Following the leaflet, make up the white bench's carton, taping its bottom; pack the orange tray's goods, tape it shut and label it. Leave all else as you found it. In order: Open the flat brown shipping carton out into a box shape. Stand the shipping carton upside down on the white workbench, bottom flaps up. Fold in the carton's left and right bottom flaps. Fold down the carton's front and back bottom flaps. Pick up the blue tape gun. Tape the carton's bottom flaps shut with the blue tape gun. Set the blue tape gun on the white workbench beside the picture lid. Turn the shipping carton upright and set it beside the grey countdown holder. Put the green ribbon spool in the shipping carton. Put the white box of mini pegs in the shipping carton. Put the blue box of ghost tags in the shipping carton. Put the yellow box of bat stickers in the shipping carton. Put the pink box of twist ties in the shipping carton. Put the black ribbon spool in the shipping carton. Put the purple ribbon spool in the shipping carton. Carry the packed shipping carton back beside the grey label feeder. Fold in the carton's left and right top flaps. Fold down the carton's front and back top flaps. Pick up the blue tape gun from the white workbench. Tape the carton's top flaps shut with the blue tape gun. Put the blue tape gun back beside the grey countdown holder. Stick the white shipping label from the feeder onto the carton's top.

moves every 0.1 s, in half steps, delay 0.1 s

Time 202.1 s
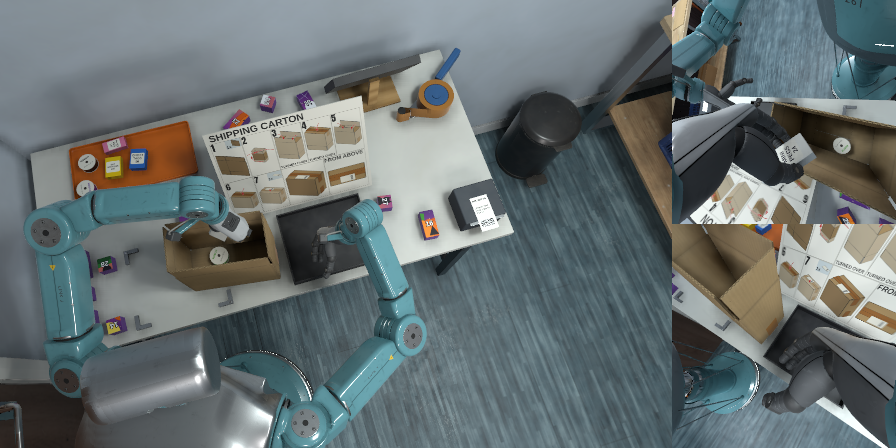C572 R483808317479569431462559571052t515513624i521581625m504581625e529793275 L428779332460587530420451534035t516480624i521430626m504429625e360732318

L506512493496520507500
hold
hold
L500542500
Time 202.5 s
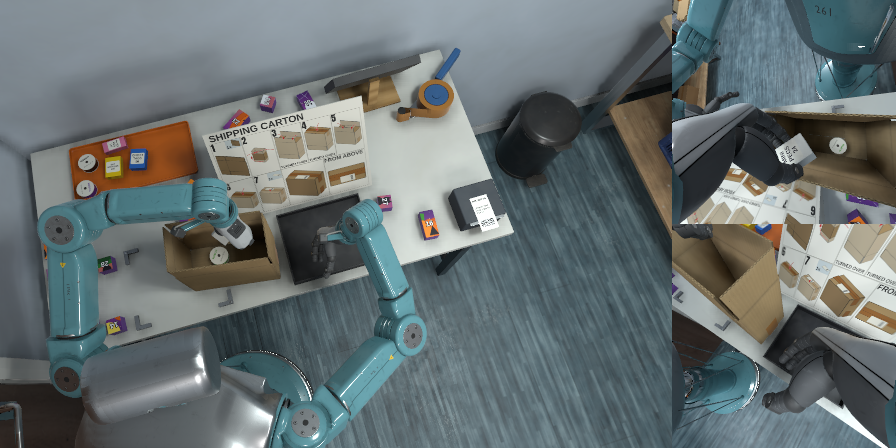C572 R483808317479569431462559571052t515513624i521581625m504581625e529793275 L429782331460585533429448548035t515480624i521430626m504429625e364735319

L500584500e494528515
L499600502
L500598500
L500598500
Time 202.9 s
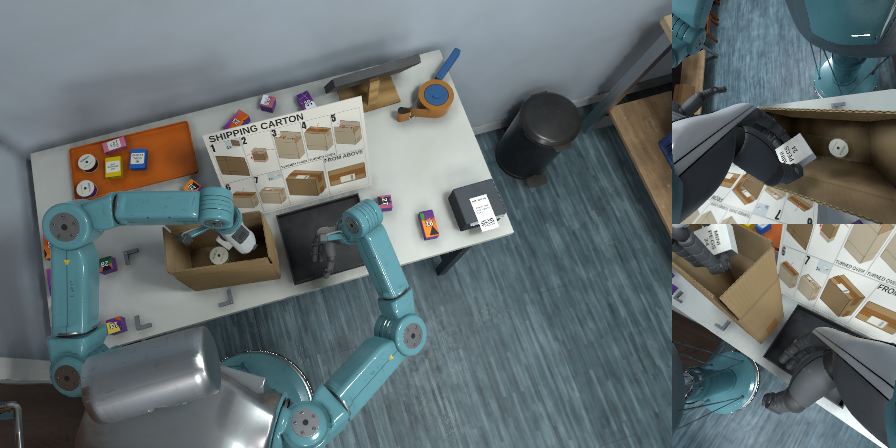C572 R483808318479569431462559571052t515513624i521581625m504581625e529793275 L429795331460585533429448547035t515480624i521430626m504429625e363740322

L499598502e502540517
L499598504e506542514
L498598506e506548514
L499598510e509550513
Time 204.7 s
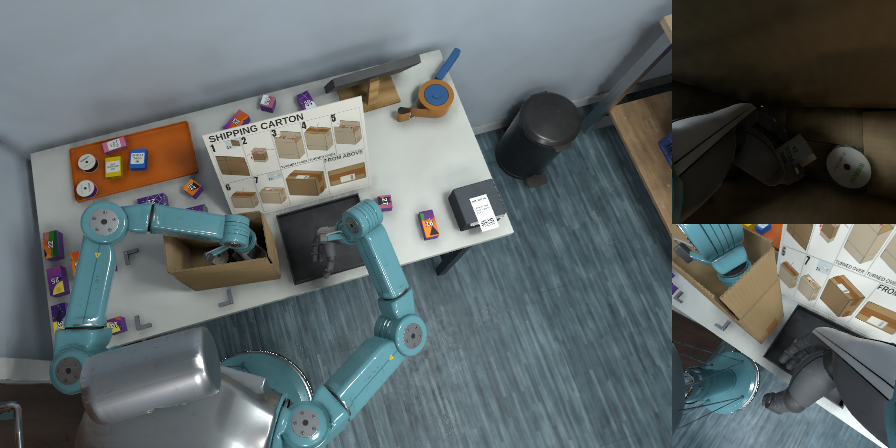C572 R483808317479569431462559571052t515513624i521581625m504581625e529793275 L429842333460585533429448547037t515481625i521429626m504429626e366762328

L500460500t500502500i500498500m500497500
L501434498t500505500i500493500m500494500
L500414494t500509500i500488500m500489500
L503402490t500514500i500485500m500485500e493444488
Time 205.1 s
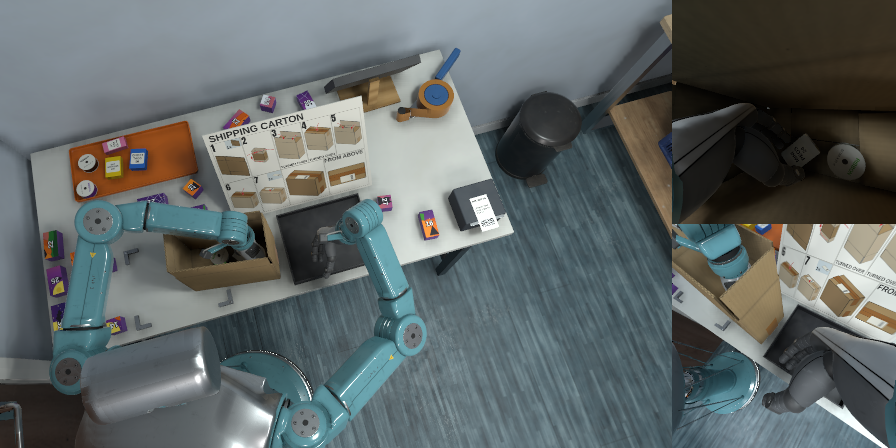C572 R483808317479569431462559571052t515513624i521581625m504581625e529793275 L429834333460585533429448547043t515484625i521426626m504425626e365758328

L503402488t500510500
L502402492
L501402498
L500404500e497454482
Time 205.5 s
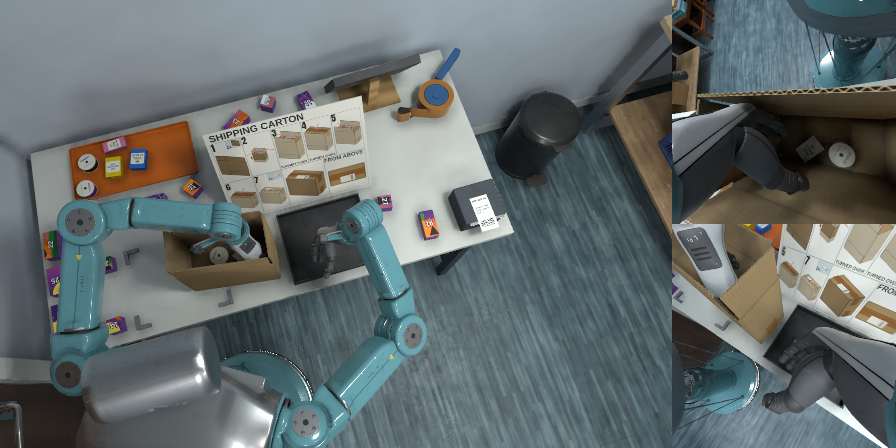C572 R483808317479569431462559571052t515513624i521581625m504581625e529794275 L429813331460586533429448548069t515496625i521412626m504411626e363748325

L500404500e497454481
L500402500e501456480
L496406505500498500500
L479418525507490491500
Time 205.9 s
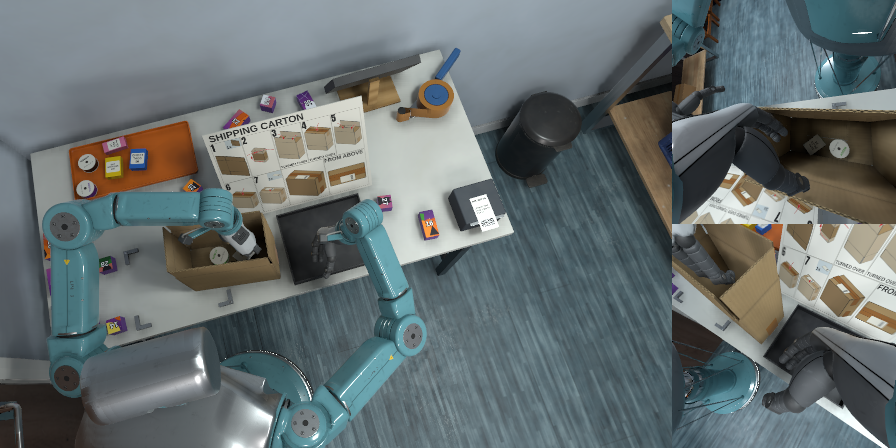C572 R483808317479569431462559571052t515513624i521581625m504581625e529793275 L429795331460586533429449548070t515496625i521411626m504410626e363738321

L456434546511482482500
L435464563512480480500
L425496571509482482500e412514495
L422520572508484486500e416526496
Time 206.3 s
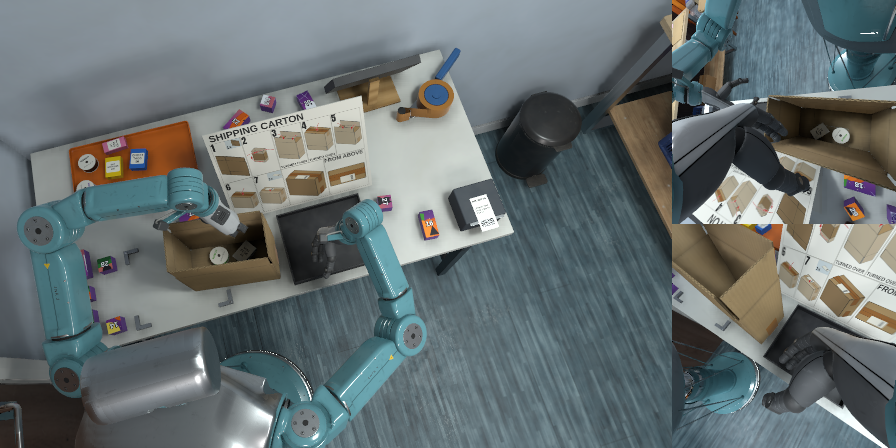C572 R483808317479569431462559571052t515513624i521581625m504581625e529793275 L421778339466587535419454537070t515496625i521411626m504410626e352735319

L423530570508488488500e419536494
L424538566508490488500e429536493
L426542565508490488500
L429546563507490489500
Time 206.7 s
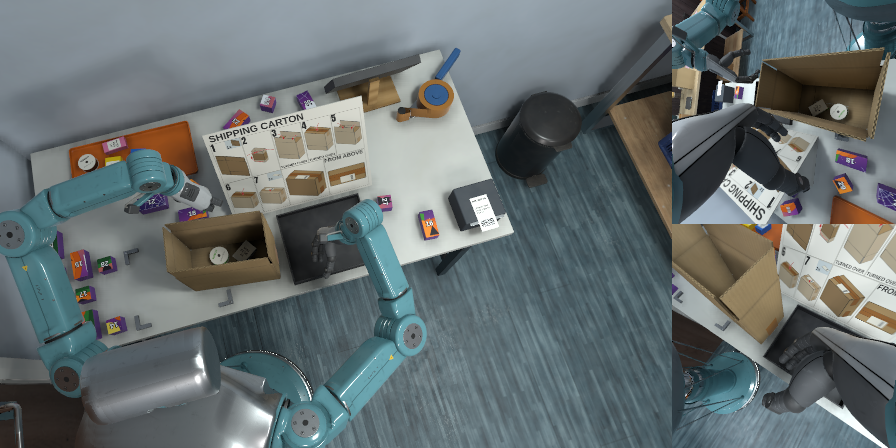C572 R483808317479569431462559571052t515513624i521581625m504581625e529793275 L405784354472589536412461526070t515496625i521411626m504410626e334742318

L427550561507490489500
L427552561507490489500
L430554560507492489500
L432556558505492489500e462536486
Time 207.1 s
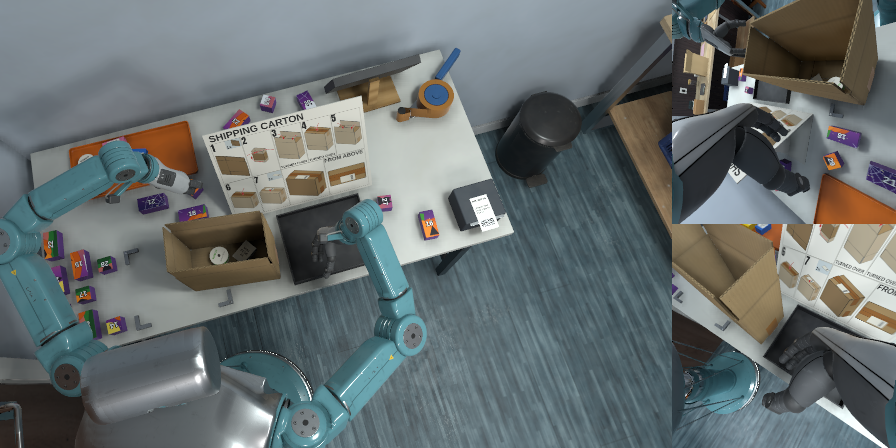C572 R483808317479569431462559571052t515513624i521581625m504581625e529793275 L389794368476589539407468517070t515496625i521411626m504410626e322752315

L430558558505492489500e467532485
L430558558507492489500
L431560556507492491500
L433560556507492489500
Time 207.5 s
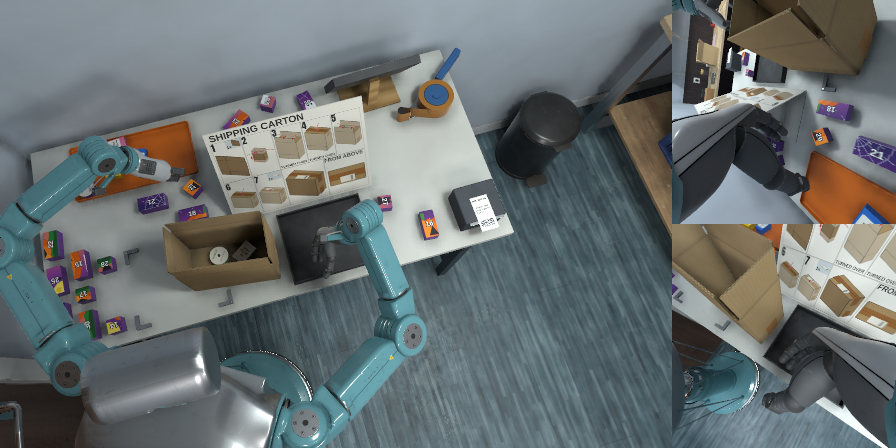C572 R483808317479569431462559571052t515513624i521581625m504581625e529793275 L374807380481589541404475511070t515496625i521411626m504410626e315760312

L433562554505492489500
L433564554505492489500
L433564554508492488500
L434568552508492486500
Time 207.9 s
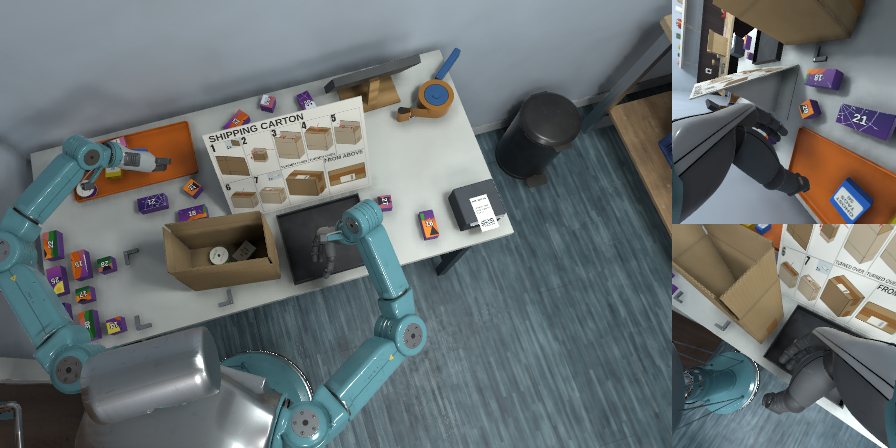C572 R483808317479569431462559571052t515513624i521581625m504581625e529793275 L360820392486589544402482504070t515496625i521411626m504410626e313768312

L434568550508492486500
L437570547509490484500
L441568542509490482500
L462544525508492488500
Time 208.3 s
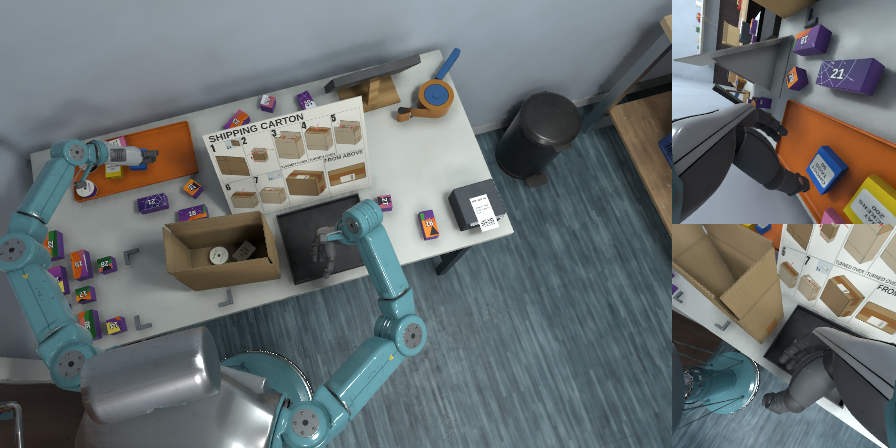C572 R483808317479569431462559571052t515513624i521581625m504581625e529793275 L346834403493588548400494497070t515496625i521411626m504410626e315778314

L487516509
hold
L500498500500500500500
hold
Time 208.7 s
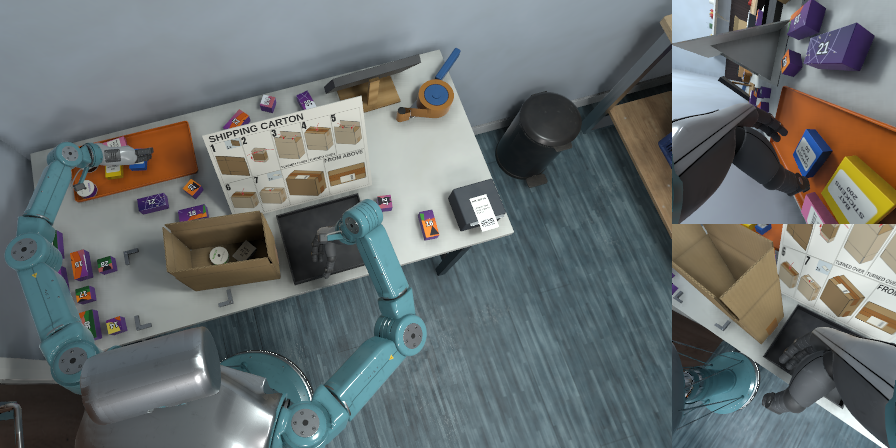C572 R483808317479569431462559571052t515513624i521581625m504581625e529793275 L342840406497586550400500494070t515496625i521411626m504410626e318783315

hold
L500522500t500499500m500503500e507502504
L500542500t500497500i500503500m500505500
L498542499
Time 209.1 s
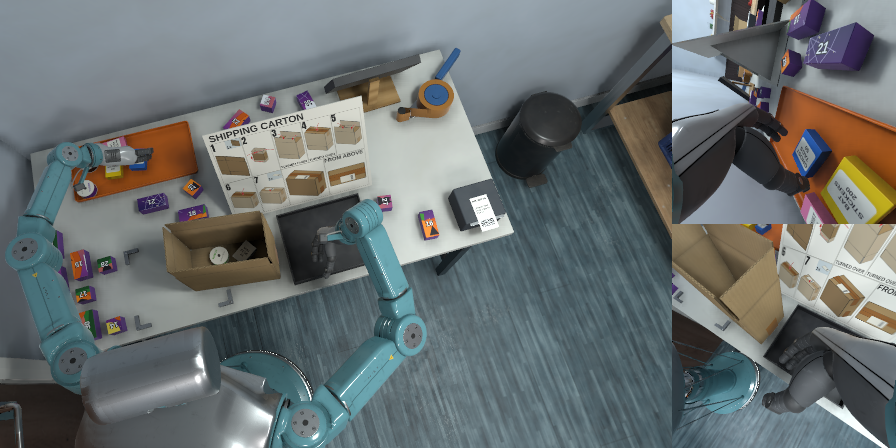C572 R483808317479569431462559571052t515513624i521581625m504581625e529793275 L342842406497587550400500494070t515496625i521411626m504411626e318783315

L499532498t500497500m500505500
L500516500t500497500i500503500m500505500
L500506500m500505500
Lt500497500i500503500m500505500
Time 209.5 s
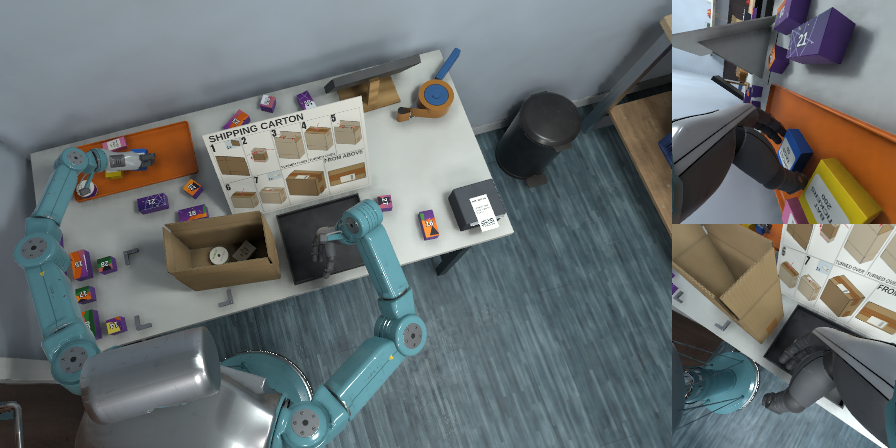C572 R483808317479569431462559571052t515513624i521581625m504581625e529793275 L341848406497586550400500494062t515493625i521414626m504417626e321787316

Lt500497500i500503500m500506500
Lt500497500i500504500m500506500
Lt500497500m500506500
Lt500497500i500504500m500506500
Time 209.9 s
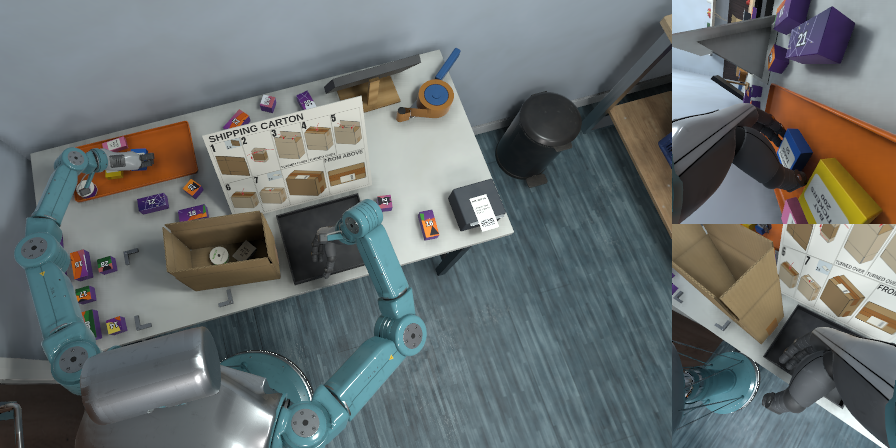C572 R483808317479569431462559571052t515513624i521581625m504581625e529793275 L341849406497586550400500494054t515490625i521418626m504424626e321787316

Lt500496500i500505500m500506500
Lt500496500i500506500m500506500
Lt500500499i500506499m500501499
L500498500i500507499
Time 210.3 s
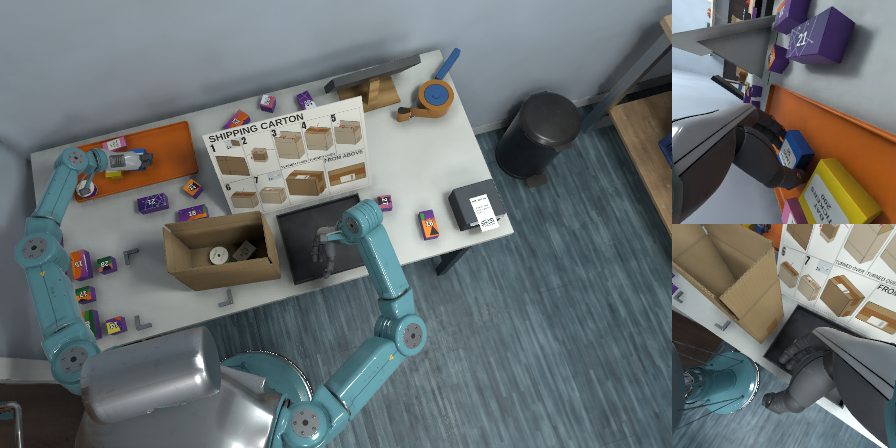C572 R483808317479569431462559571052t515513624i521581625m504581625e529793275 L341848406497586550400500494046t515487625i521423626m504429626e321787316

L500492500i500506500
L500478500
L500462500i500501500
L512442495496504505500t500493500i500501499m500501500
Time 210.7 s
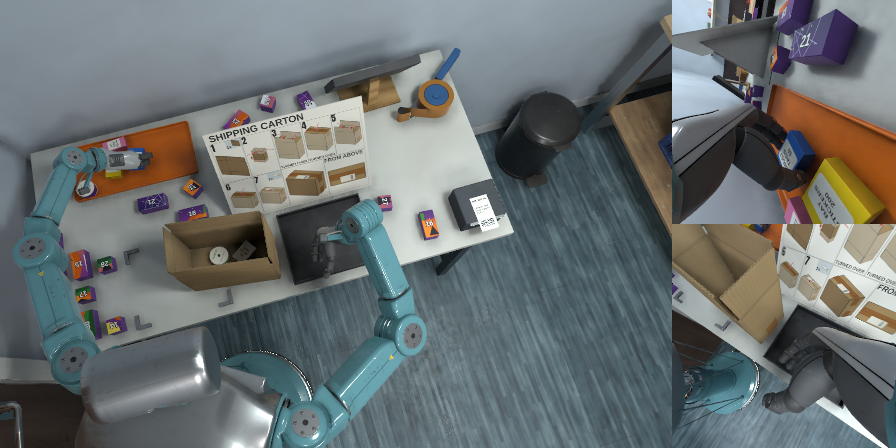C572 R483808317479569431462559571052t515513624i521581625m504581625e529793275 L341846406497586550400500493044t515489624i521429626m504429625e320786315

L531424486490510514500t500488500i500504499m500503500
L547416471486514519500t501485499i500507498m500504499
L557418460488514520500t501488499e490436499
L559422452489514518500t500487498i500510498m500507498
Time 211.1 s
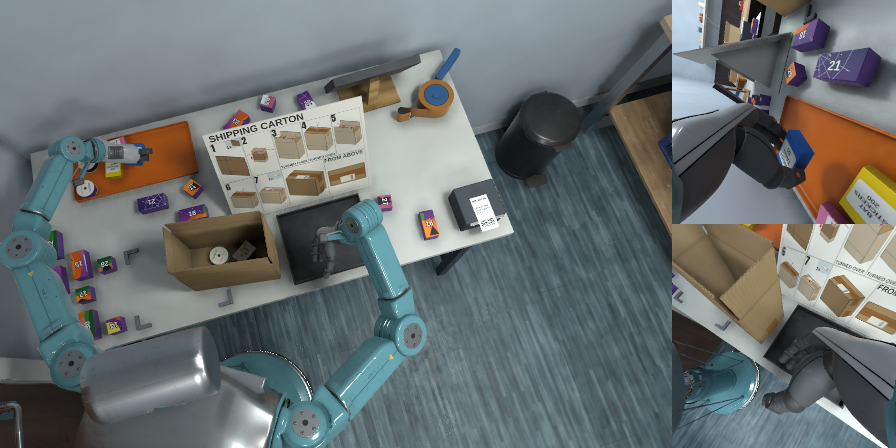C572 R483808317479569431462559571052t515513624i521581625m504581625e529793275 L347832403492589545400491500041t515485624i521429625m504429626e317776315

L560426446489512516500
L563432445489510516500
L564436441490510514500
L566436439492512512500
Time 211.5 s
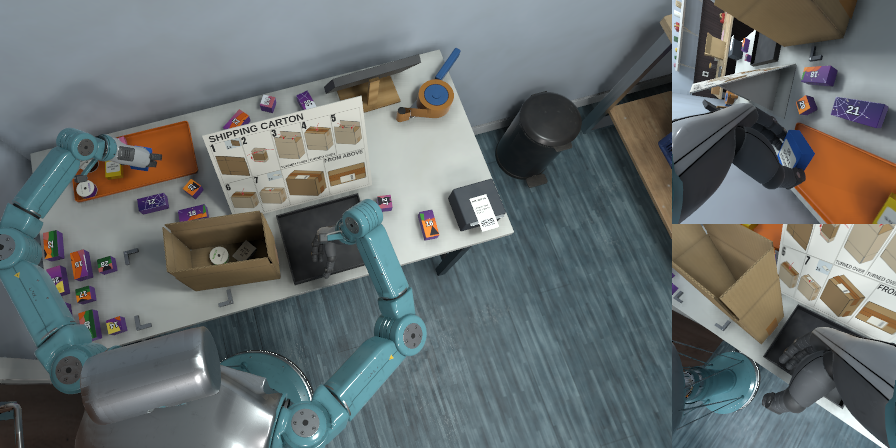C572 R483808317479569431462559571052t515513624i521581625m504581625e529793275 L360816392485590540403479510040t515486624i521430625m504430625e315765314

L567438437493510511500e510460501
L567440437493510511500e516456502
L566444435492510512500
L566446433492510512500
